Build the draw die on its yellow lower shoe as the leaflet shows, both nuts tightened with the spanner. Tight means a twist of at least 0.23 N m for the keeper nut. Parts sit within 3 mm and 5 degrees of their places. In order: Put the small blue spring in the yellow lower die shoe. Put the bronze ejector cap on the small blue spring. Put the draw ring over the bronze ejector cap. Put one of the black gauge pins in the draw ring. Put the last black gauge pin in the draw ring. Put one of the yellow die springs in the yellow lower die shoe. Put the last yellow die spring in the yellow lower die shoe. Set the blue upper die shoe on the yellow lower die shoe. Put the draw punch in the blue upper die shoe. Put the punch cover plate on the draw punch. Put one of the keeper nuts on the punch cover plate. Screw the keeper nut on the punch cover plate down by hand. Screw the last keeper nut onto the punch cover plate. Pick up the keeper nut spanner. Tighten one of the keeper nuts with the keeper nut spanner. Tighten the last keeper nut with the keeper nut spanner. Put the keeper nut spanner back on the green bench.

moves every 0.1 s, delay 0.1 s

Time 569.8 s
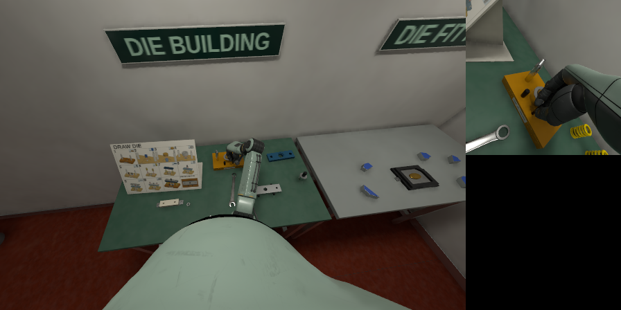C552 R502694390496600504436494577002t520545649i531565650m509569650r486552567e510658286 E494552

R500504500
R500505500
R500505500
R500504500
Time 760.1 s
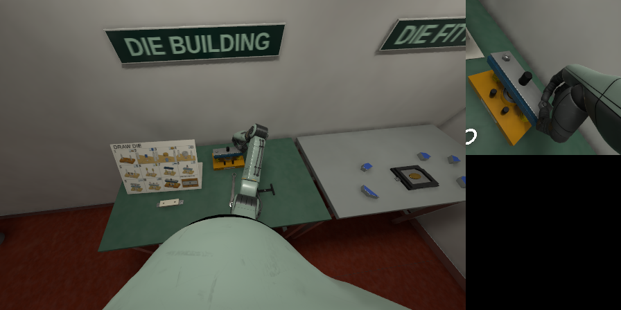C552 R512685404500600499448500585003t520540628i525571631m508553586r487549578e514650300 E494552

Rt503498499i499502499
Rt503497499i498504499
Rt501497500i500504500
Rt495499500i504502500
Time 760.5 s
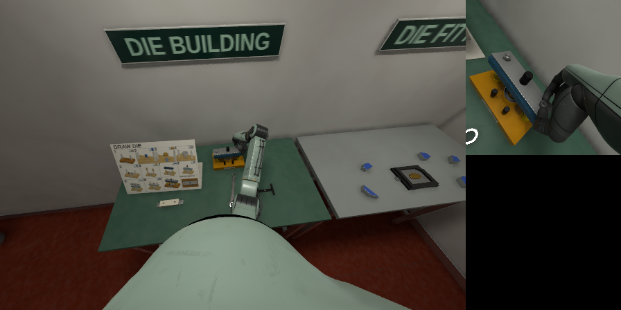C552 R512685403499600499448500585006t523538627i525573629m508553586r487549578e514650300 E494552

Rt490501500i509499500
Rt488503500i511496500
Rt491504500i507495501
Rt497505500i502495501
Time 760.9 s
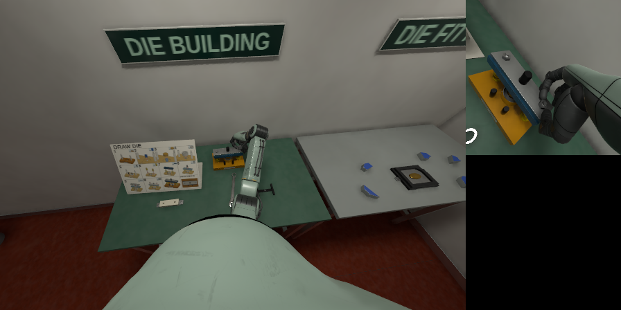C552 R512685404500600499448500586002t510540627i536570629m508553586r487549578e514650300 E494552

Rt502507499i497494499
Rt505507499i496493499
Rt505504499
Rt505503499i496496498
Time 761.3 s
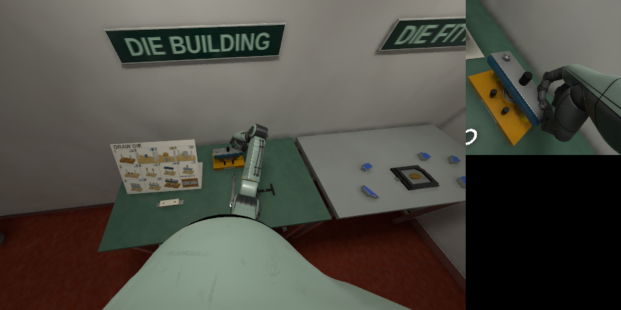C552 R512685404500600499448500586000t511544628i535567630m508553586r487549578e514650300 E494552

Rt506503499
Rt507502498i495497497
Rt508502498i495497498
Rt508502498i494497498
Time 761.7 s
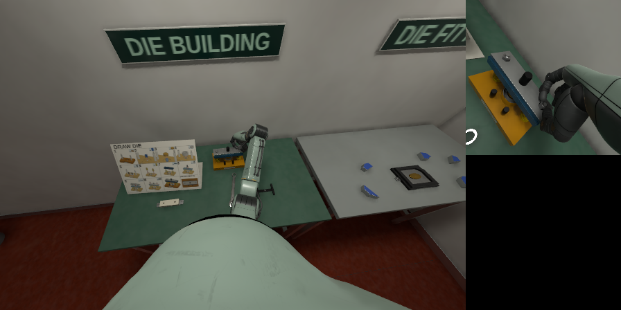C552 R512685404500600499448501586000t514542627i530570630m508553586r487549578e514650300 E494552

Rt508503498i495496498
Rt508504498
hold
Rt504499500i499500500
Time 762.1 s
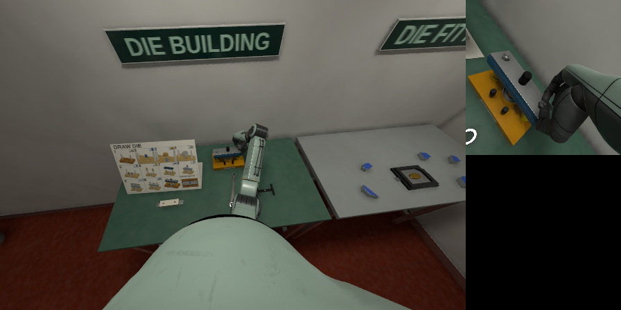C552 R512685404500600499448500586003t520540628i525571630m508553586r487549578e514650300 E494552

Rt503498500i499503500
Rt502497500i499504500
Rt498498500i503503500
Rt492500499i508500500
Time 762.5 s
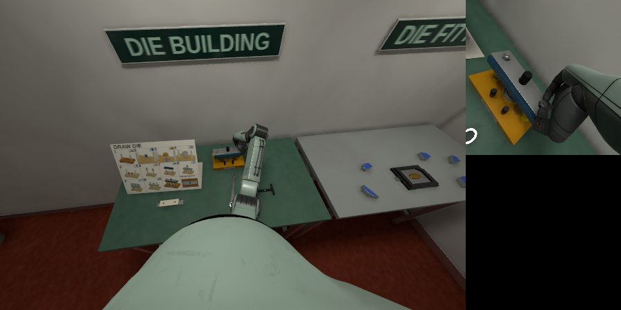C552 R512685404500600499448501586007t522537628i525574630m508553586r487549578e514650300 E494552

Rt487503500i511496501
Rt488505500i509495501
Rt494505500i504495500
Rt501506499i499495499
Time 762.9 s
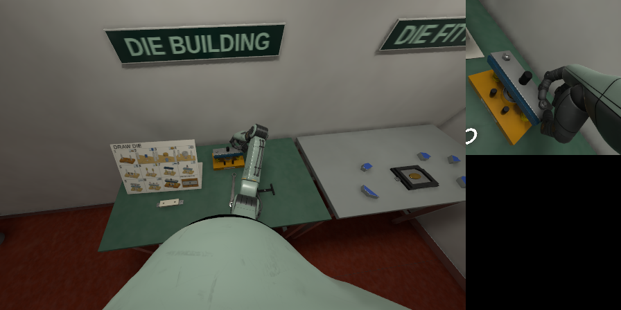C552 R512685404500600499448500586002t509540627i535570630m508553586r487549578e514650300 E494552

Rt505507499i496494499
Rt506505499i496494499
hold
Rt505502499i497496498
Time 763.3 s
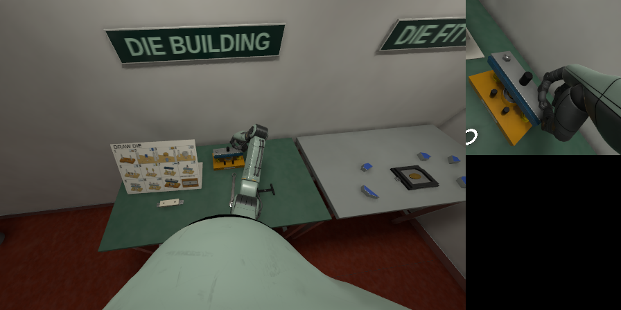C552 R512685404500600499448500586000t512544627i534567630m508553586r487549578e514650300 E494552

Rt506502499i496497498
Rt507501499i495497498
Rt508502498i495497498
Rt508502498i495497498
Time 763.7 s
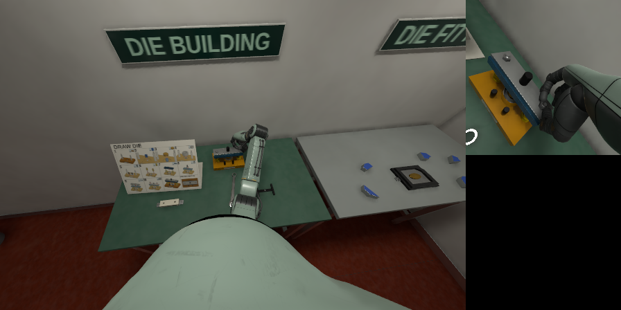C552 R512685404500600499448501585000t515542628i529569631m508553586r487549578e514650300 E494552

Rt508503498i496497498
Rt507504498
Rt504499500i497500500
Rt503498500i498503499
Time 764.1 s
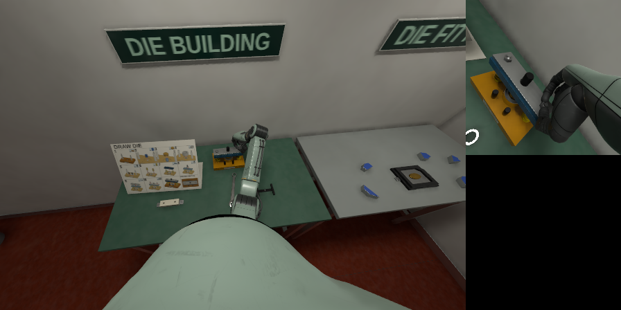C552 R512685403499600499448500585002t521540627i526570631m508553586r487549578e514650300 E494552

Rt503497500i498505499
Rt499498500i500504500
Rt493499500i504502501
Rt489501500i509499501
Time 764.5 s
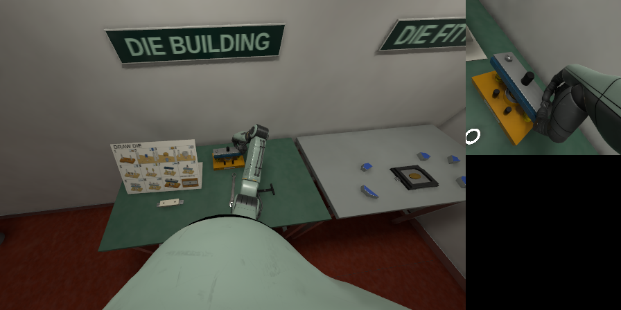C552 R512685403498600499448500585006t521537627i527572630m508553586r487549578e514650300 E494552

Rt488504500i510497501
Rt492505500i506496500
Rt498506499i501495499
Rt504507499i497494499
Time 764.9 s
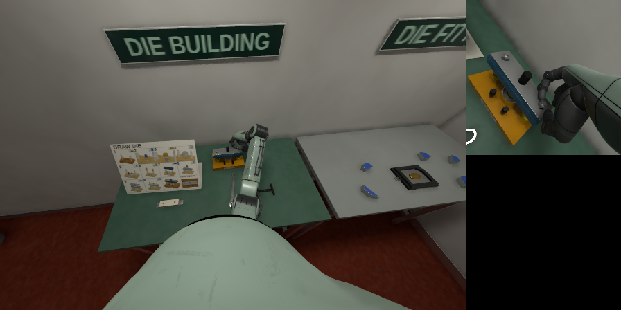C552 R512685404500600499448500586000t509542627i536569629m508553586r487549578e514650300 E494552

Rt506507499i496493499
Rt505503500
R501501499i496495498
Rt506502499i496496498
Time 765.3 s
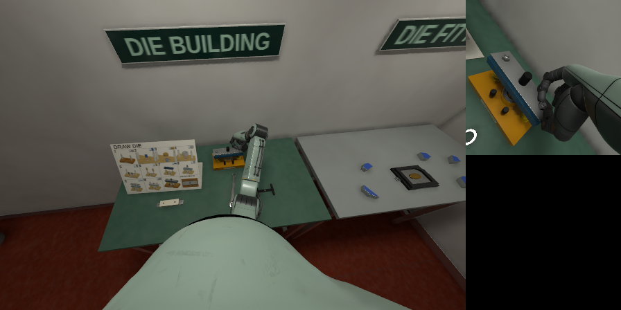C552 R512685404500600499448500586000t511544628i534568631m508553586r487549578e514650300 E494552

Rt507501498i495497497
Rt509501498i495497497
Rt509502498i494496498
Rt509503498i495496498
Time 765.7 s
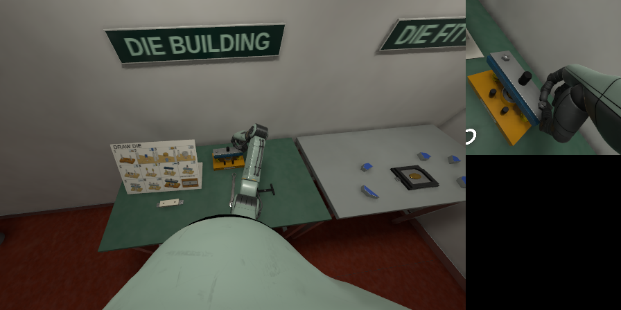C552 R512685404500600499448501586002t516541628i528571630m508553586r487549578e514650300 E494552

Rt508504498
Ri499495498
Rt503498499i499500500
Rt502497499i499503500
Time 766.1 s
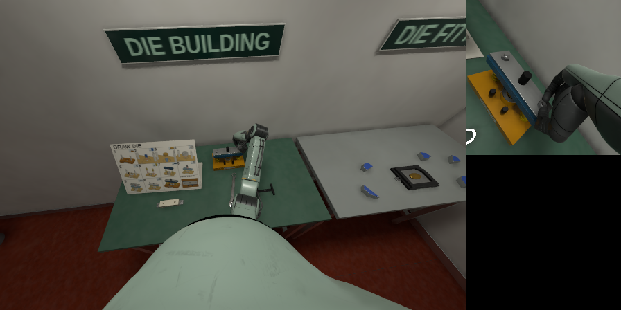C552 R512685404500600499448501586003t522540628i524572630m508553586r487549578e514650300 E494552

Ri500504500
Rt496498500i504502500
Rt490500500i509499500
Rt487503500i511496500
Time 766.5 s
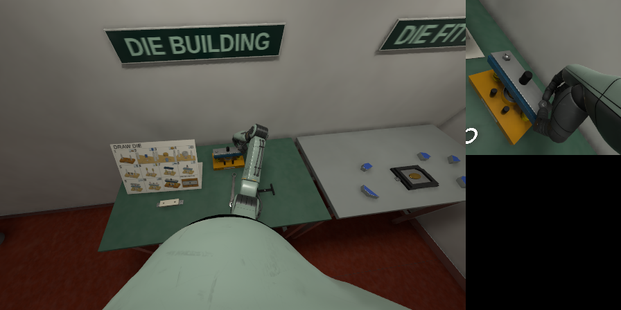C552 R512685404500600499448501586007t519537627i528574630m508553586r487549578e514650300 E494552

Rt490505500i508495500
Rt496505500i503495500
Rt502506499i498494499
Rt505507499i496493499
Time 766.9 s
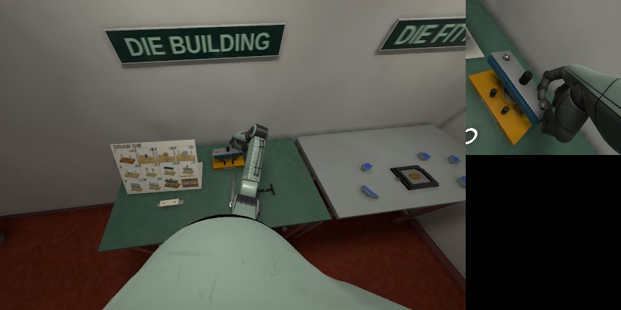C552 R512685404500600499448501586000t510543627i536569630m508553586r487549578e514650300 E494552

Rt505505500i496494499
Rt505503499
Rt506503499i496496498
Rt507502498i495496497
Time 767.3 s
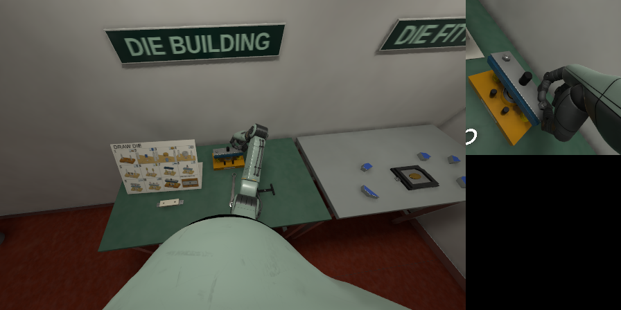C552 R512685404500600499448501586000t511544628i534568631m508553586r487549578e514650300 E494552

Rt508502498i495496497
Rt509502498i495496497
Rt509503498i495496498
Rt508504498i495495498
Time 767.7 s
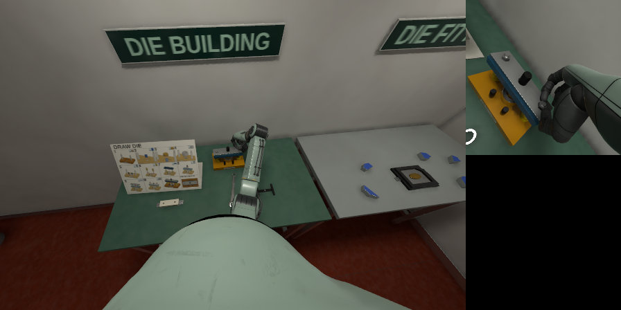C552 R512685404500600499448501586003t517540628i528571631m508553586r487549578e514650300 E494552

Rt507505498
Rt504499499i499499500
Rt502498499i500502500
Rt501497499i500504499
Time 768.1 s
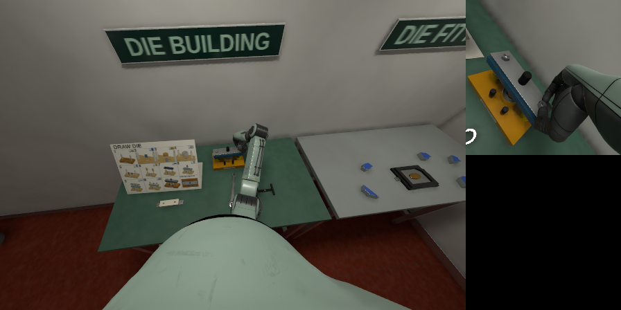C552 R512685404500600499448501586004t523539627i524572630m508553586r487549578e514650300 E494552

Rt498498500i502503500
Rt493499500i507500500
Rt488502500i511497500
Rt488504500i510495500
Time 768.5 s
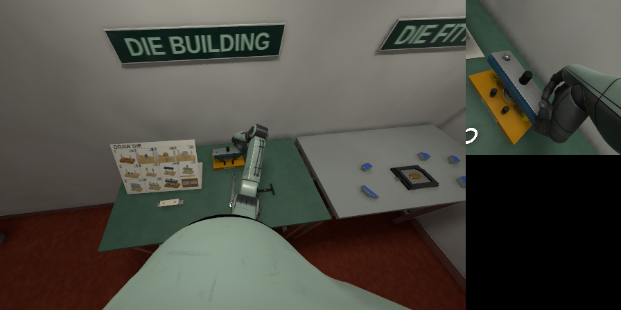C552 R512685404500600499448501586007t518537627i529574630m508553586r487549578e514650300 E494552

Rt493505500i505495500
Rt500506500i500494500
Rt504507499i496493499
Rt505506499i495493499
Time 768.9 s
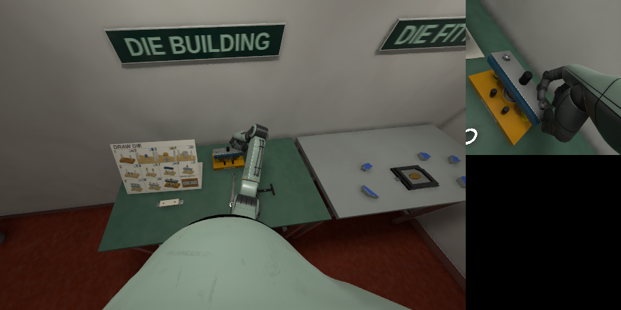C552 R512685404500600499448501586000t511544627i536568630m508553586r487549578e514650300 E494552

Rt505503499i496495498
Ri496496498
Rt507502498i496496497
R501502499t508502498i495496497
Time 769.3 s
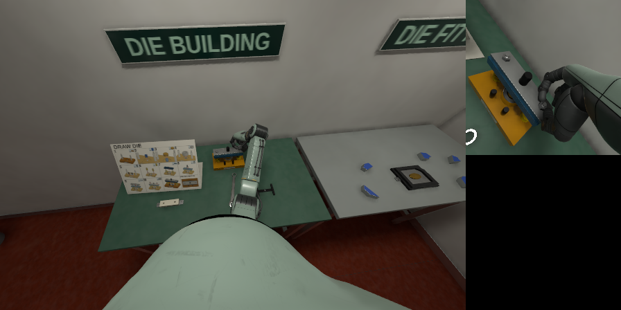C552 R512685404500600499448501586000t512543628i533569631m508553586r487549578e514650300 E494552

Rt509502498i495496498
Rt509503498i495496498
Rt508504498i495495498
Rt508504498
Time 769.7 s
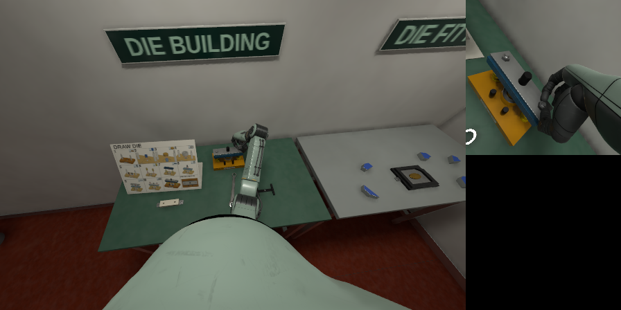C552 R512685404500600499448500586003t517540628i527571631m508553586r487549578e514650300 E494552

Rt507505497
Rt504499499i499501500
Rt503497499i500504500
Rt501497499
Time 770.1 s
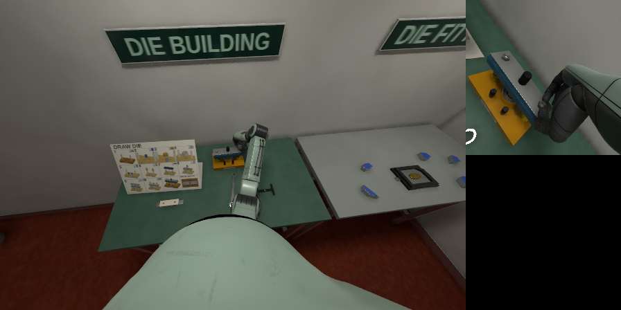C552 R512685404500600499448501586005t522538627i524573630m508553586r487549578e514650300 E494552

Rt495499500i505502500
Rt489501500i509498500
Rt487504500i511495500
Rt491505500i507495500
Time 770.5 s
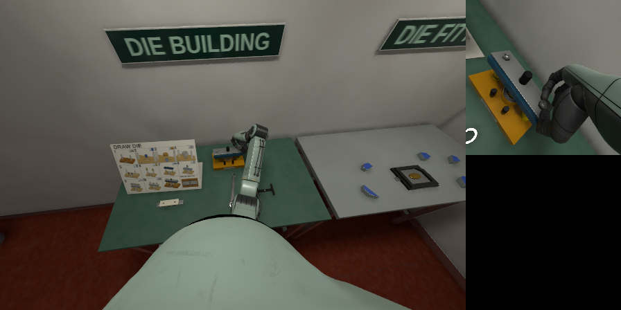C552 R512685404500600499448501586006t515538627i531573630m508553586r487549578e514650300 E494552

Rt497505500i502495500
Rt503506499i498494499
Rt505507499i496493499
Rt505504499
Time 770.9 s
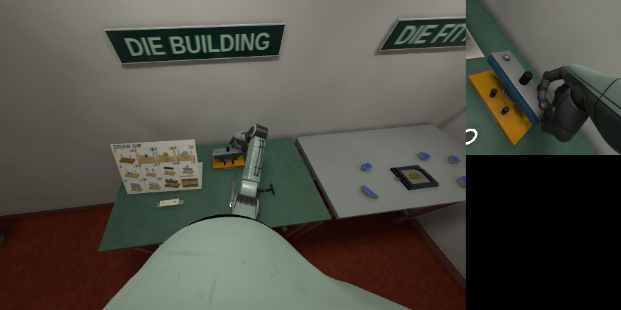C552 R512685404500600499448501586000t511544627i535567630m508553586r487549578e514650300 E494552

Ri496496499
Rt506502499
Rt506502499i495497498
Rt508502498i495497497
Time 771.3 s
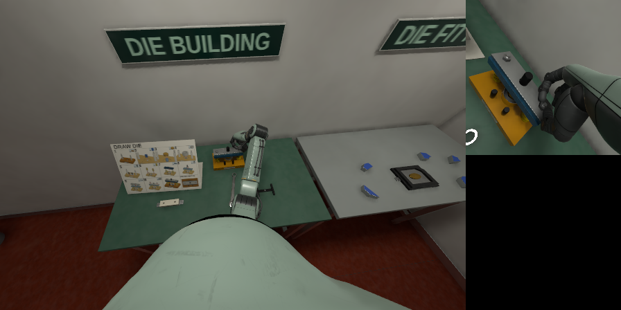C552 R512685404500600499448500586000t513543628i532568631m508553586r487549578e514650300 E494552

Rt508502498i494497497
Rt509503497i495496497
Rt508504498
Rt507505498i498495498
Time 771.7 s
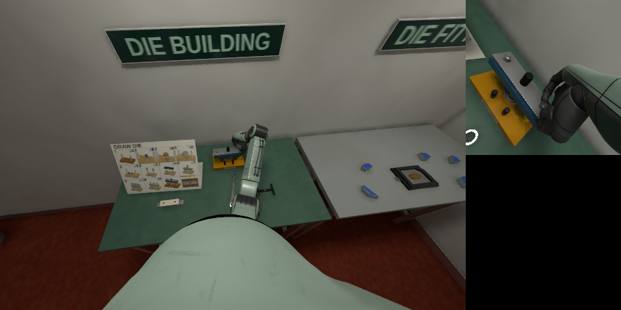C552 R512685404500600499448500585003t519540628i525571631m508553586r487549578e514650300 E494552

Rt504499500i499500500
Rt503498499i499503499
Rt501497499
Rt497498500i503502500
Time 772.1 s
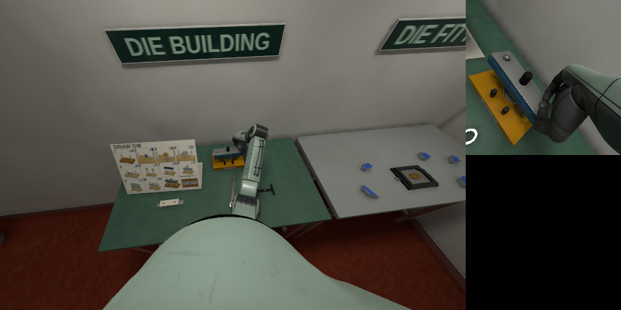C552 R512685404500600499448501585006t523538627i524573630m508553586r487549578e514650300 E494552

Rt491500500i507499501
Rt488503501i511496501
Rt489504500i509495501
Rt495505500i504495500
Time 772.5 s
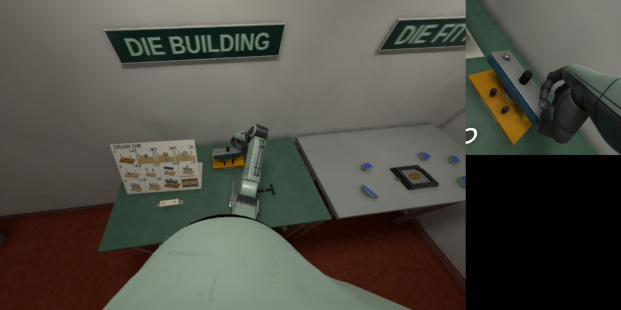C552 R512685404500600499448501586003t511539628i535571630m508553586r487549578e514650300 E494552

Rt501506499i499494499
Rt505507499i496493499
Rt506505499
hold
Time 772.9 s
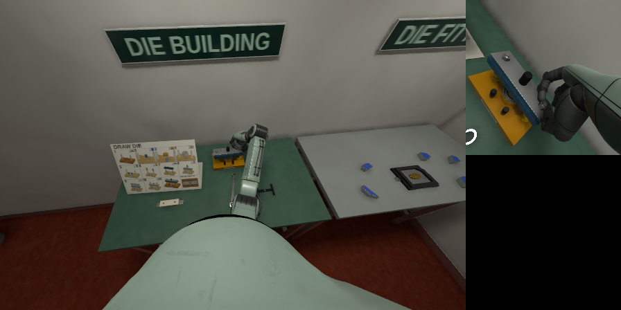C552 R512685404500600499448500586000t511544628i534567630m508553586r487549578e514650300 E494552

Rt505503499i496496498
Rt505502498i495496497
Rt507502498i495497497
Rt508502498i495497497
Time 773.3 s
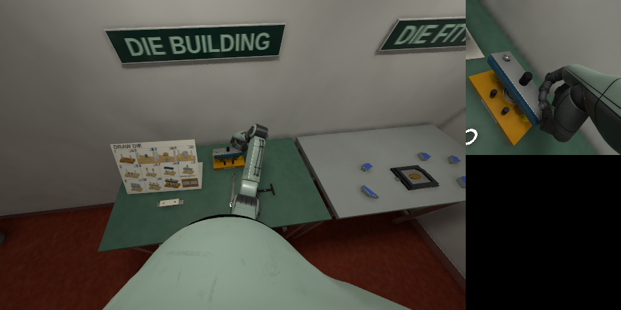C552 R512685404500600499448501586000t513543628i532569631m508553586r487549578e514650300 E494552

Rt508503498i495496497
Rt508503498i495495498
Rt507504498
Rt504500499i498499499
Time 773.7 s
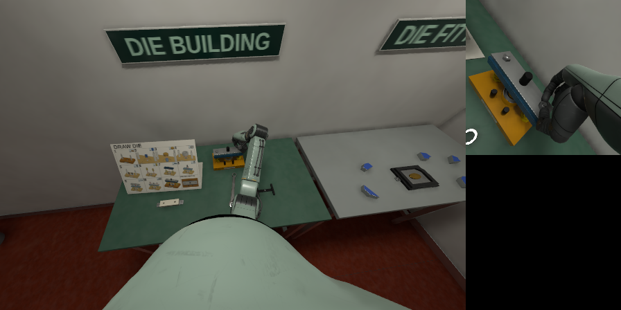C552 R512685404500600499448500585003t520540628i524571630m508553586r487549578e514650300 E494552

Rt503499499i500502499
Rt502497500i499504500
R501500499t499498500i501503500
Rt494499500i506500500
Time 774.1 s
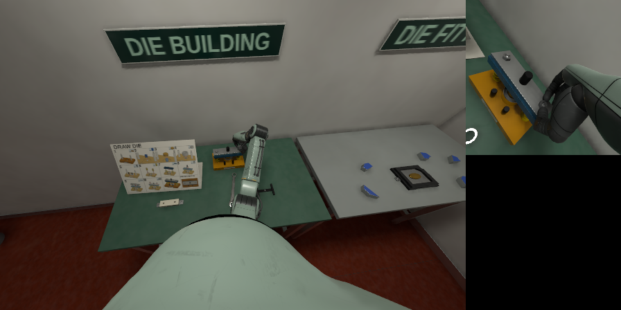C552 R512685404500600499448501586007t523538627i524574630m508553586r487549578e514650300 E494552

Rt489501500i510497500
Rt488504500i511494500
Rt492505500i506494500
Rt499506500i501494500
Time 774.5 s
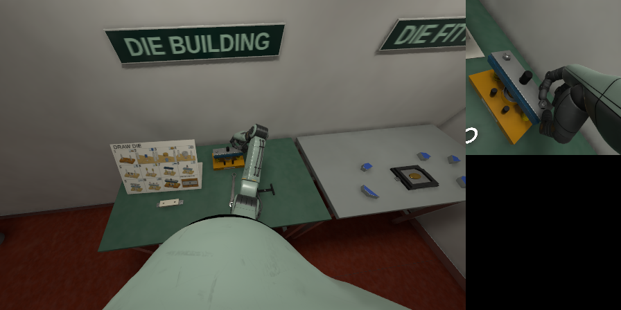C552 R512685403500600499448501586003t511539627i535571630m508553586r487549578e514650299 E494552

Rt504507499i497493499
Rt505507499i495493498
Rt504503499
Rt505502499i496496498
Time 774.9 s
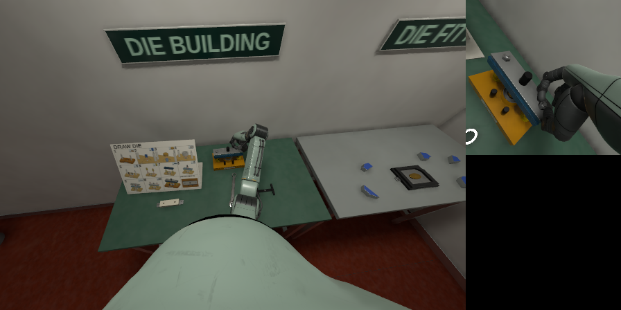C552 R512685403500600499448501586000t511545628i535568631m508553586r487549578e514650300 E494552

R501501500i496496497
Rt506502498i495496497
Rt507502498i495496497
Rt508502498i494496497
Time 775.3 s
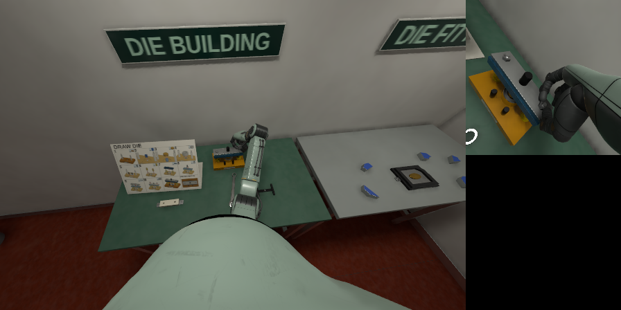C552 R512685404500600499448501586000t515542628i530570631m508553586r487549578e514650300 E494552

Rt508503498i495496497
Rt507504498
Rt507504498
Rt504498499i499500499
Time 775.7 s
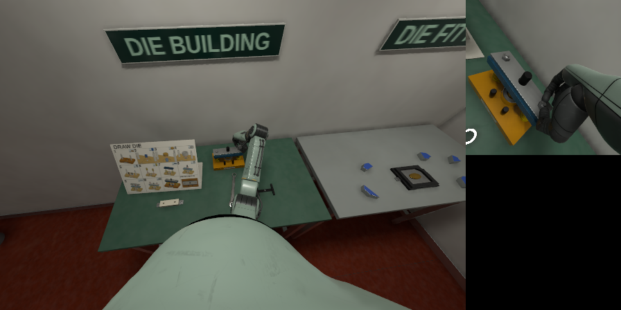C552 R512685404500600499448501585003t520540628i525572631m508553586r487549578e514650300 E494552

Rt503497499i499503499
Rt501497500
Rt496499500i504501500
Rt490500500i509498500
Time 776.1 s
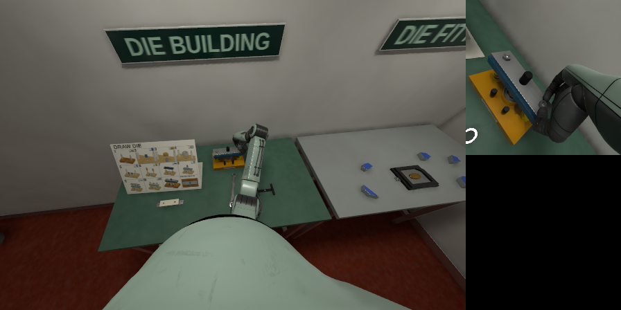C552 R512685404500600499448501586007t523537627i524574630m508553586r487549578e514650300 E494552

Rt487503500i511496500
Rt490504500i508495500
Rt496505500i503495500
Rt502506499i498494499
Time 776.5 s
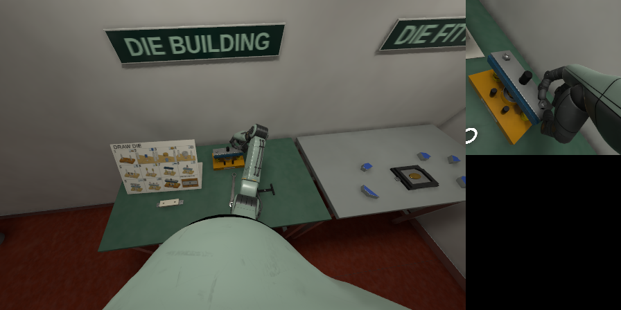C552 R512685404500600499448501586001t509541627i536570630m508553586r487549578e514650300 E494552

Rt505507499i496493498
Rt505505499i496494498
Ri496495498
Rt505502499
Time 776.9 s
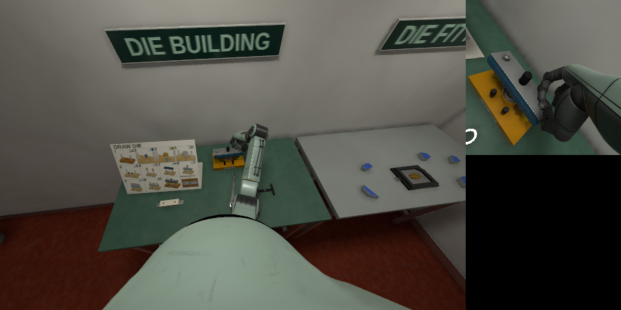C552 R512685404500600499448501586000t512544627i534568631m508553586r487549578e514650300 E494552

Rt506502499i495496498
Rt507501498i495496497
Rt507502498i494496497
Rt508503498i495496497
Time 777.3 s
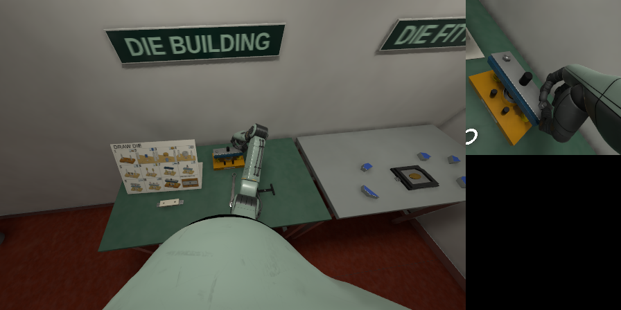C552 R512685404500600499448501586001t516541627i529570631m508553586r487549578e514650300 E494552

Rt508504498i496495497
Rt507504498
Rt504499500i499499499
Rt502498499i499502499
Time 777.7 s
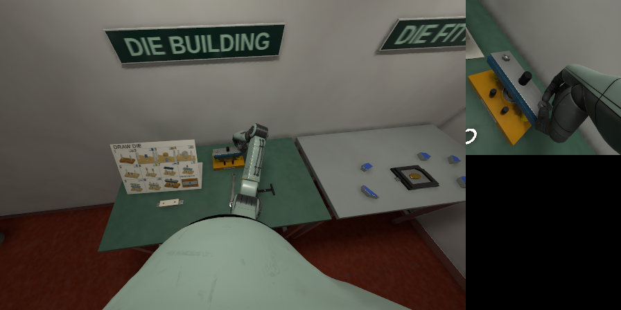C552 R512685404500600499448501585003t521540628i524572631m508553586r487549578e514650300 E494552

Rt501497499i499503499
Rt498498500i502502500
Rt493499500i507500500
R500500500t489502500i511497500
